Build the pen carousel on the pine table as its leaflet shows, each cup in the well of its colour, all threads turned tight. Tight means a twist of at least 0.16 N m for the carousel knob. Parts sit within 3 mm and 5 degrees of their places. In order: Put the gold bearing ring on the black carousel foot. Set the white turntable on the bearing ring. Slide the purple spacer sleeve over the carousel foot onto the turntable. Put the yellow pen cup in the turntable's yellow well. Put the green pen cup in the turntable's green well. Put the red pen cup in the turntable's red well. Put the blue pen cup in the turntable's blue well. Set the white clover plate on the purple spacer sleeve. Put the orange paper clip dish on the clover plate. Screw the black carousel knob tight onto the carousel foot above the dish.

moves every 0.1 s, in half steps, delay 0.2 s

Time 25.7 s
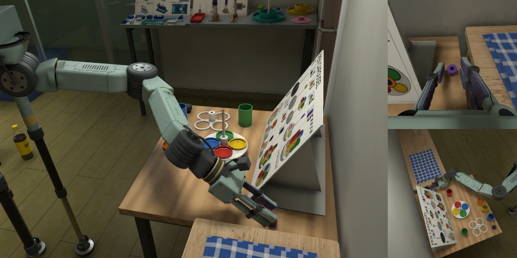C533 R535657388575560474467500405035e454614487

R501508498
hold
R500502500
R499500502500500500478
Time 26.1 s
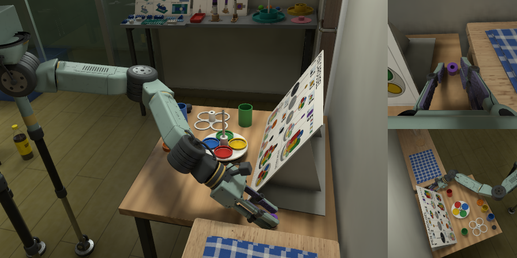C533 R536659388576560474467500405035e454615487

hold
hold
hold
hold
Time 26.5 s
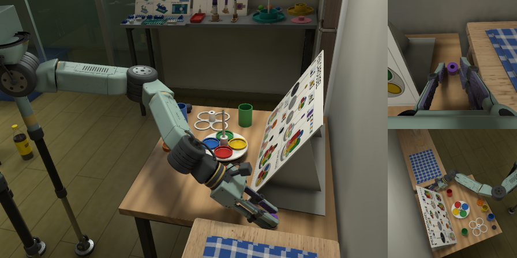C533 R535659388576560474467500405026e454615487

hold
hold
hold
R493478502e502484507
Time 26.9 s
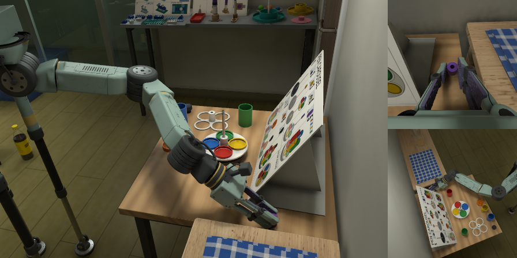C533 R535659388576560474467500405023e454615487

R484454504e505468512
R477426508
R471412515
R467416536
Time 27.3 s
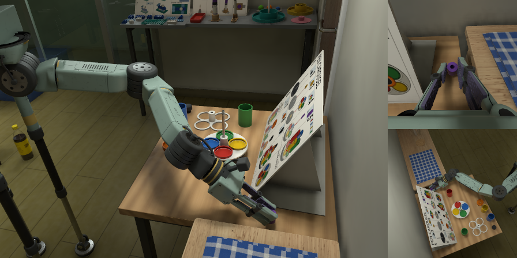C533 R533652389576560474467500405023e455609490

R464428562
R461446585499498502500
R462462595
R463472602e468484599
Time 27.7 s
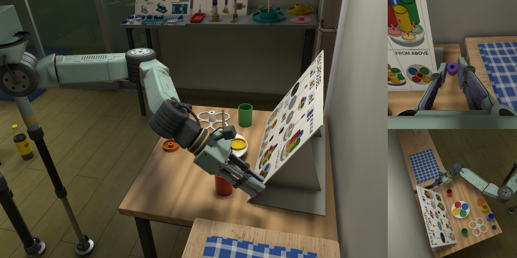C533 R525635399576560474467500405023e453603504

R464474604e459482599
R465474600502498501500
R465474602
R462474604
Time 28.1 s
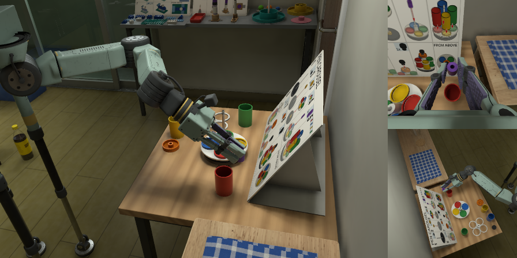C533 R516627424576560475468500405023e445599526

R463472602
R463472600499498502500
R466472598e426490579
R470478585e427488567
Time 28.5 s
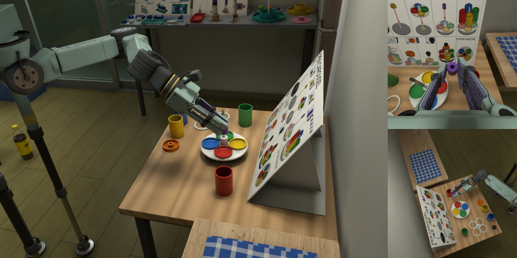C533 R509622443576560475469500405023e431598545

R476484568
R484488548
R489492530
R495496517
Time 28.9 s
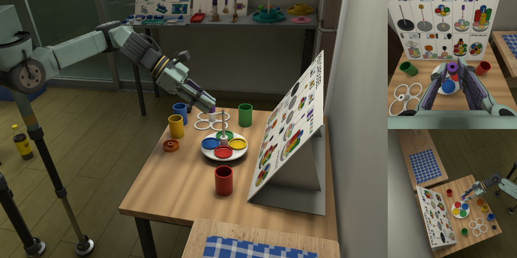C533 R502617461576560475469500405023e417597556

R497496512
hold
hold
hold
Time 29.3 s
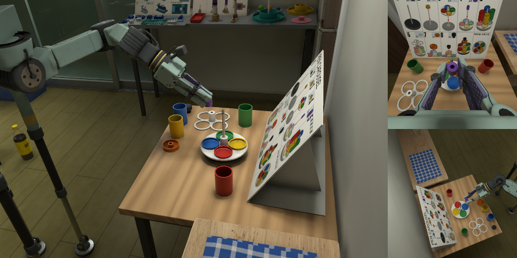C533 R501616464576560476469500405023e415597558

hold
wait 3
R520502495
R541502489501498498500
R548504485
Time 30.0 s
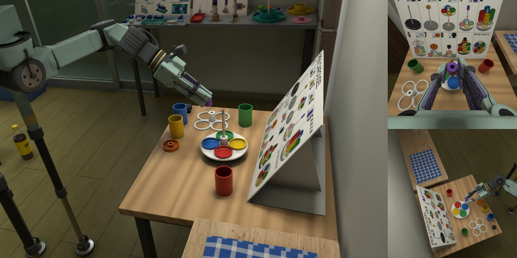C533 R503616464576560476470500405023e416597557

R546506486
R527512493
R509516498
R500516500
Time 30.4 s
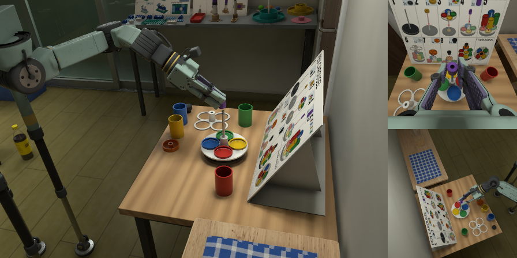C533 R512618461576560477470500404023e422598553

R498520499
R498532499
R500544500
R500556500
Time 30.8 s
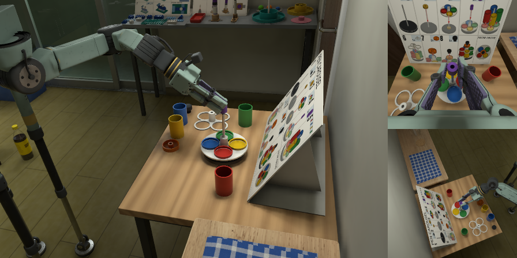C533 R512623461576560476470500405023e422601553

R500564500e493530504
R500562500e493530502
R500556500
R499540502
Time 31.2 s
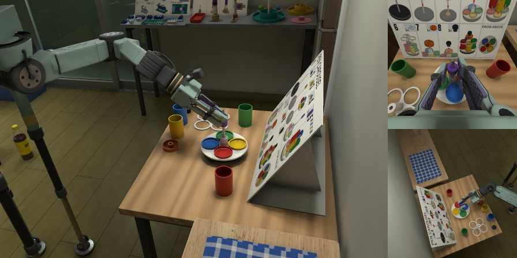C533 R512638461577560476470500405023e421608553

R499528502
R500516500
R500510500
hold
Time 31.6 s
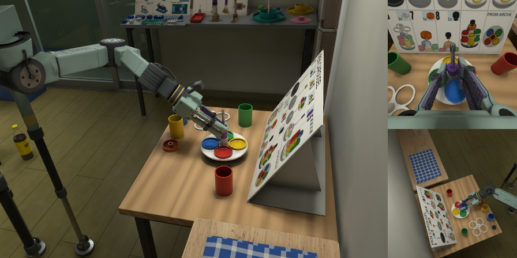C533 R512643461577560476470500405023e420613553

R500502500
hold
hold
R500500500500500500515
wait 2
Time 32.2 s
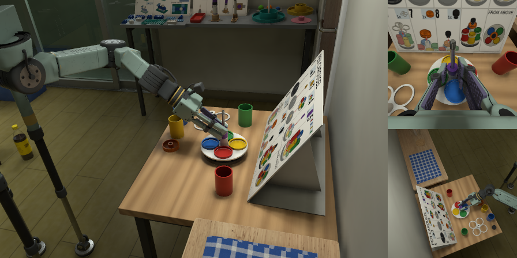C533 R512644461577560476470500405023e420613553

hold
hold
hold
hold
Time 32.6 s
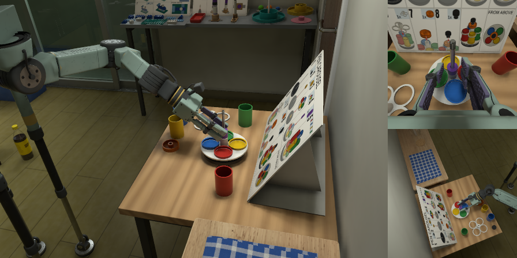C533 R512644461577560476470500405038e420613553

hold
R484486506500502500500
R462472516499504502506
R442468536501510502500
R426474550503518503513e410462560
R418486562503524505500
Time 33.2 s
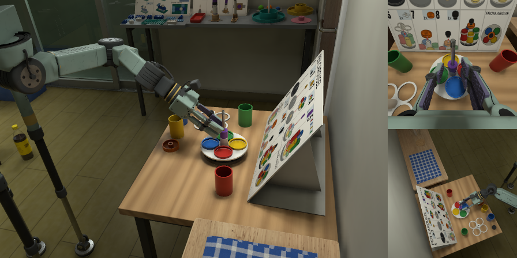C533 R507640463576560475468500405039e413610558

R416496568502528507511
R418504570502532507500
R419506573502532507509
R432504562502526507500
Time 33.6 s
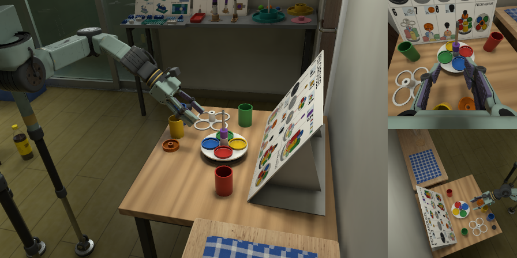C533 R487638479566564461448501414059e385601571

R448502545501520504503
R464502531501516504500
R477502523501512502500
R486502513
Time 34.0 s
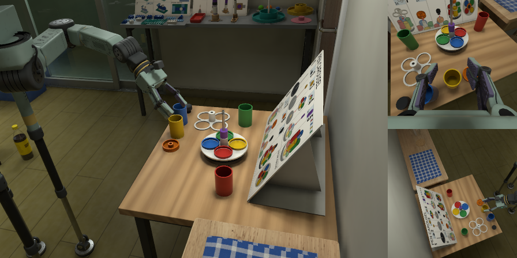C533 R474638490557567452435500424066e366597573

R491502508499502502500
R497500503499502502500
hold
hold
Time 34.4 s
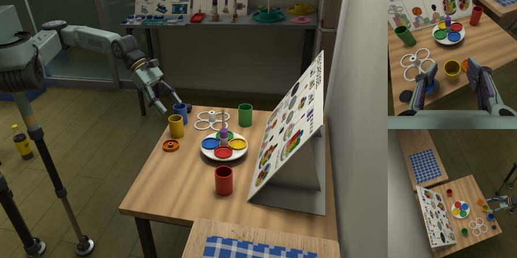C533 R472638492555567450433500426066e363598573

hold
hold
R506514493
R514528487
R516532486
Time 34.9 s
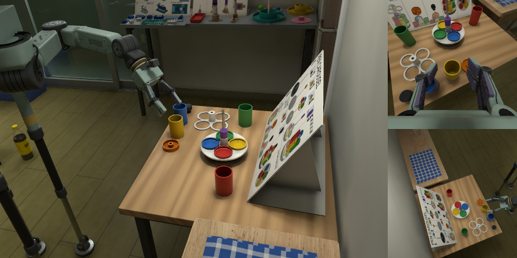C533 R472639492555567450433500426066e364598573

R512530489
R506524493
R503518497
R500512500
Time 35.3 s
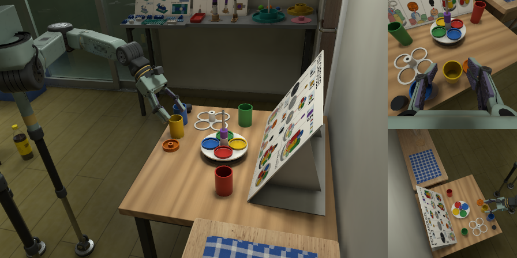C533 R475645489555567450433500426066e369601573

R500506500
hold
R500502500
R500502500500500500472
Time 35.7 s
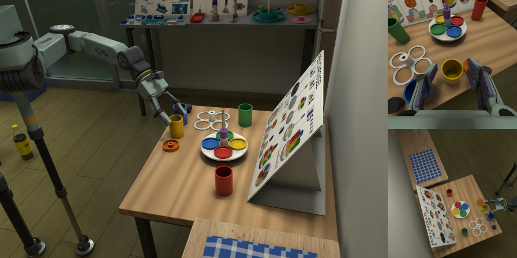C533 R476648489555567450433500426066e369602573

hold
hold
hold
hold
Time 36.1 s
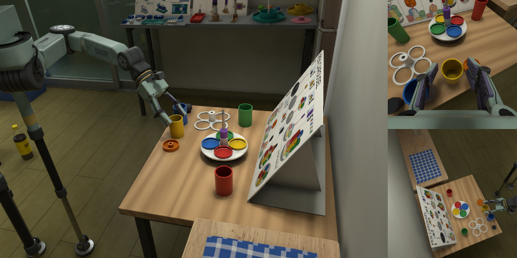C533 R476648489555567450433500426056e369602573

hold
hold
hold
hold
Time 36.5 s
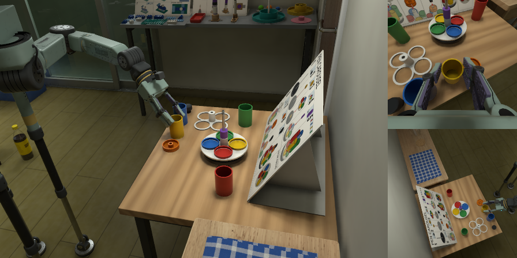C533 R476648489555567450433500426047e369602573

hold
R500478500
R500454500
R500428500
R500412500
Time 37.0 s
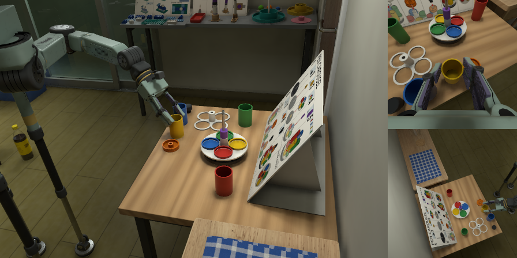C533 R476643489555567450433500426046e369600573

R500402500
R500398500
R504396499
R512400501500498500500
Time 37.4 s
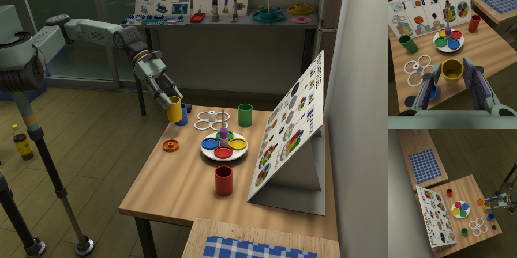C533 R475625489555567451433500426046e369589572

R538412507500496500500
R563434514500492500500
R584472518499488498500
R596504521499486498500
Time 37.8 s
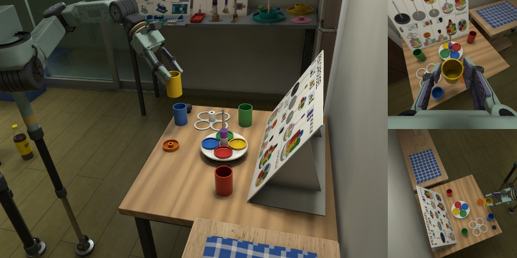C533 R481604490556568452435500424046e376580570

R601522516501484498500
R598530507501482498500
R590534482501482498500
R577536455501482498500
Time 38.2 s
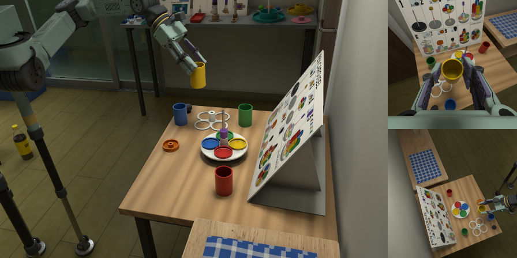C533 R502605494560567457443499418046e391577567

R559536432502482499500
R541532416501484498500
R528528408501484498500
R524528409501486498500e572494452
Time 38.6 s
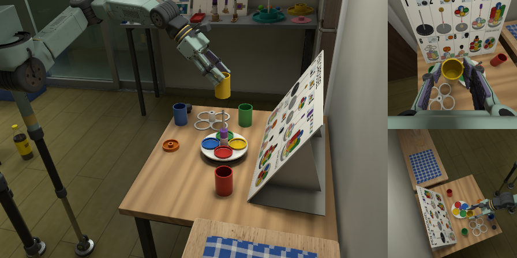C533 R518613483565568466454500411046e408570558

R517522426500490500500e565524462
R512518443500492500500e547524472
R509512461
R505508474500496500500
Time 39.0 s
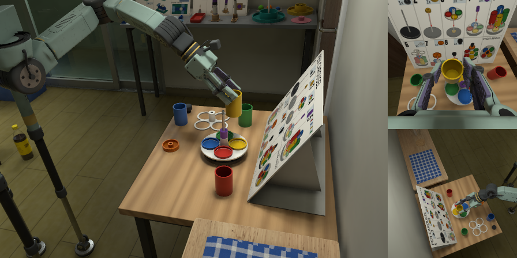C533 R523618464568568473463500407046e421572549

R502506486
R503502490
R502500494
hold
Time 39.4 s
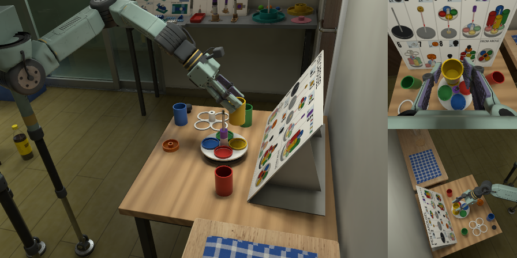C533 R524619460569568474465500406046e425572546

hold
hold
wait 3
R500522500
R501546498498500499500
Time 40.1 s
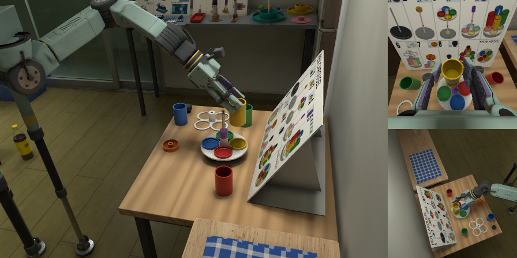C533 R524619459569568474465500406046e425572546

R501562498
R500570500
R500558500
R500540500
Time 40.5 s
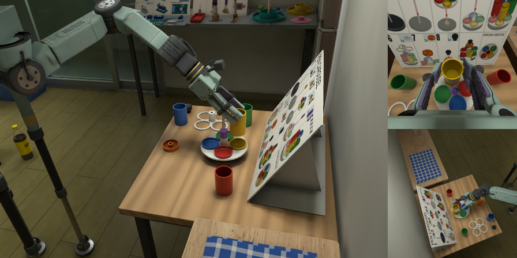C533 R524634459569567473465499406046e427580547

R499526502e502508501
R499518502
R500512500
R500508500
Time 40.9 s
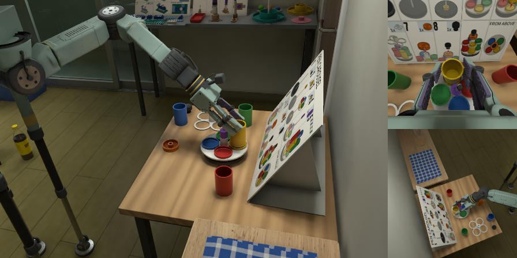C533 R524639459569567473465499406046e427583547

R500504500
hold
hold
R500500500500500500510
hold
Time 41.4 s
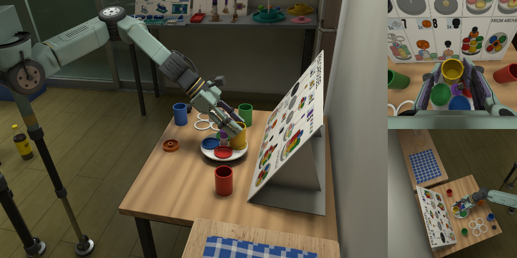C533 R524640459569567473465499406046e428584547

hold
hold
hold
hold
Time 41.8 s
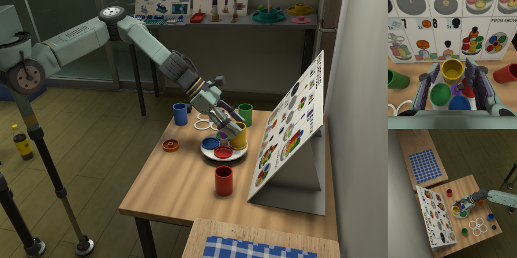C533 R524640459569567473465499406057e428584547

R500482500
R500458500
R498434499
R499420504500498500500
R504424522500496500500
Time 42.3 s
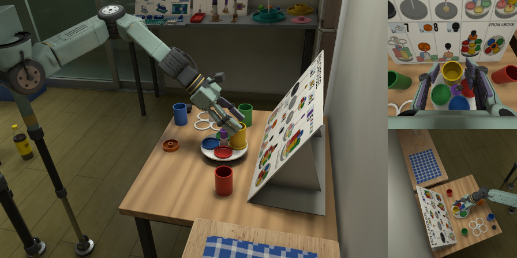C533 R524632459569567473465499406057e426579547

R508442544501492498503e474462509
R511486565501486498500
R513528579499484496505
R513550585499484496500
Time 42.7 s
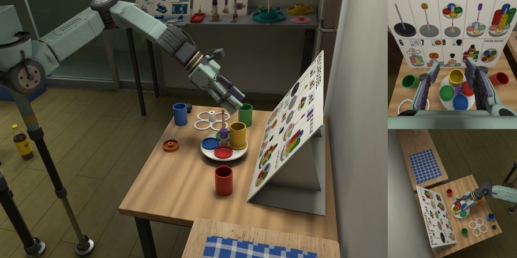C533 R525619466571566477469500405059e421573549

R513552587499482496500
R511548584499482496500
R511544578501484496503e477528523
R510536561501488498500
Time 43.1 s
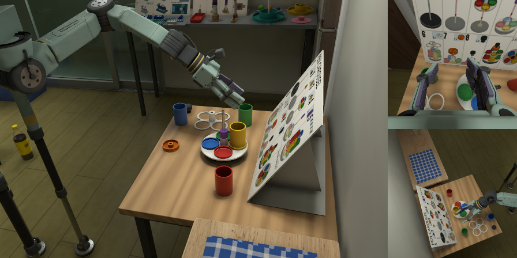C533 R528631487576564487484500401063e416581556

R506528545501490498500
R503518532501492498500
R502512521
R502508513500498500500
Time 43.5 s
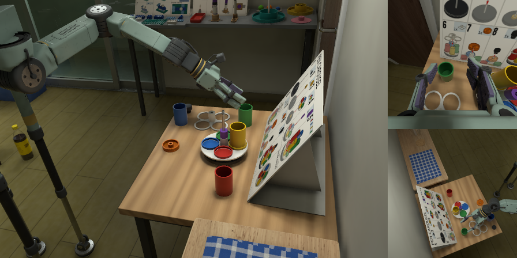C533 R530637497578563493491500400066e413586559

R502504507500498500500
hold
hold
hold
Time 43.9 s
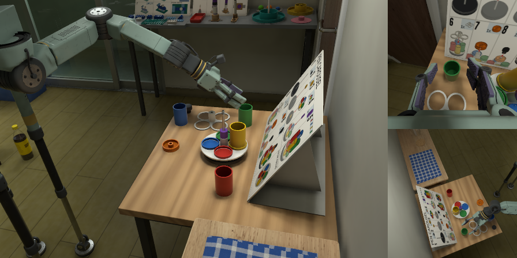C533 R530638500578563494492500400066e412587559

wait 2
R508514500
R519528499
R521534498
R515530500
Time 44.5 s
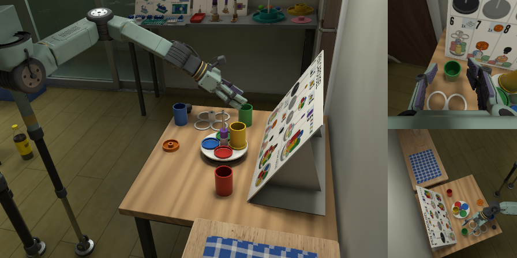C533 R533642499578563494492500400066e414589558

R509522498e510512494
R504518499e505506497
R502512501
R499508502
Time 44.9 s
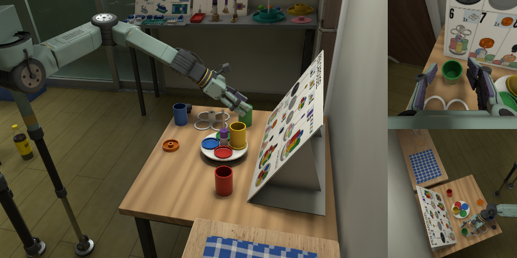C533 R535647499578563494492500400066e416592557

hold
hold
R500500500500500500472
hold
hold
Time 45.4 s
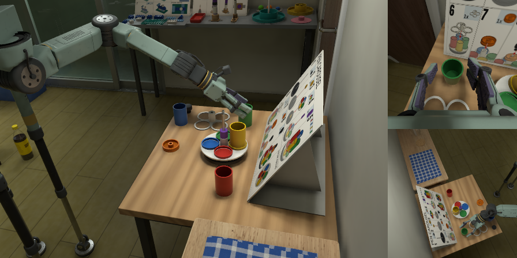C533 R534648499578563494492500400065e416593557

hold
hold
hold
hold
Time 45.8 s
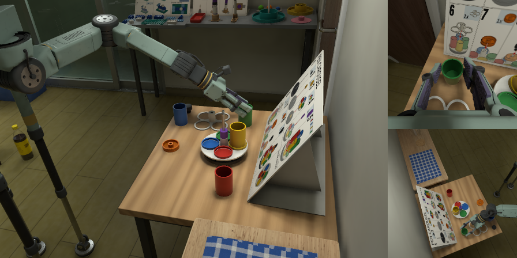C533 R535648499578563494492500400048e416593557

hold
hold
hold
R495480495500506500500
R491458487500512500500
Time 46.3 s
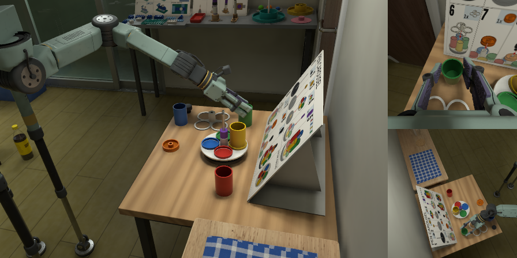C533 R534648499578563494492500400047e416593557

R484446475500522500500
R478452467500532500500
R474456461500536500500e479444502
R472460459500538500500e482446499
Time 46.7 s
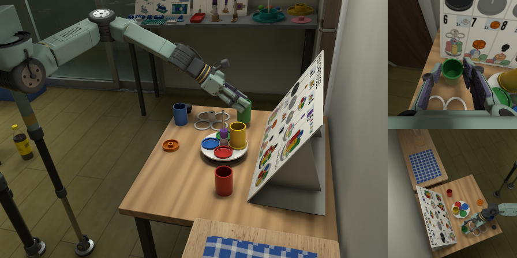C533 R532639495576563485480500402047e413584558

R472466459500540500500
R472468461500540500500
R474470461498538501500
R474470459498538501500
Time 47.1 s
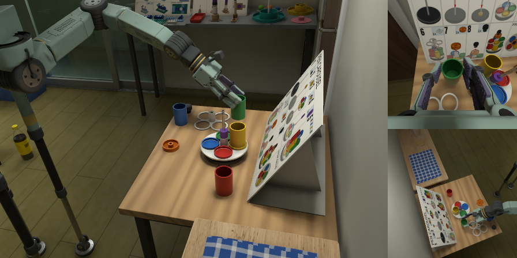C533 R526631487569563464453501412047e409576559

R470470458500540500500
R472472461500538500500
R476474466498534499500
R480480474498528501500
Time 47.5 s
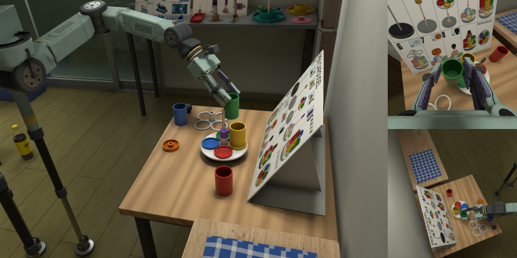C533 R519623477554563444427501431047e409585560

R488488482499518502500
R493492488500510500500
R496496493500506500500
R497496497500504500500
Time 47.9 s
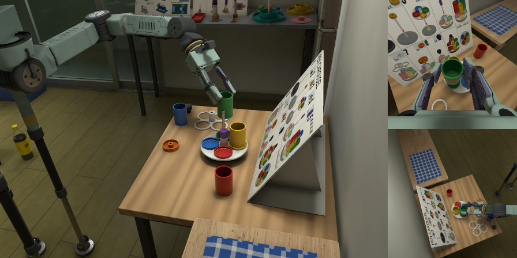C533 R516620473545563436418500443047e412590560

hold
hold
hold
hold
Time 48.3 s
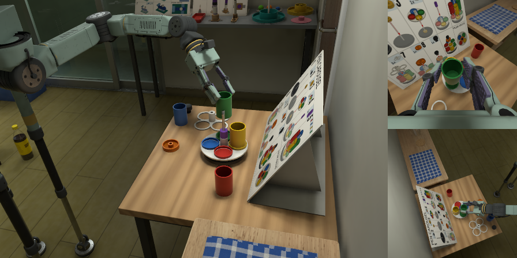C533 R515619472543563435417500445047e412590559

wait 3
R500522500
R500544500
R500562500
R500570500
R500556500
